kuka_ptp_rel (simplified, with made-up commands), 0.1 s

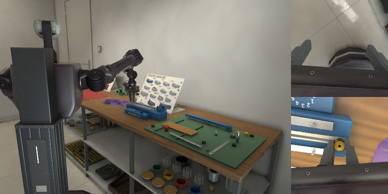R joints -55 135 37 75 -70 30 -32, 552 -415 843, 0 0 -100, 55 83 0, 19. L joints 23 -5 7 78 -37 -103 32, 554 185 648, 0 0 -100, 0 -100 0, 110. Torso joints 578. Base. Camera -967 -420 1237, 97 -7 -23, -6 -100 2

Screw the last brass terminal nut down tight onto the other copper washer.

R: PTP_REL {A1 -0.13, A2 -0.27, A3 0.45, A4 0.19, A5 -0.23, A6 -0.57, A7 11.07}
R: GRIP(0.0)
L: PTP_REL {A1 -0.01, A2 0.02, A3 -0.02, A4 -0.03, A5 0.00, A6 0.05, A7 0.01}
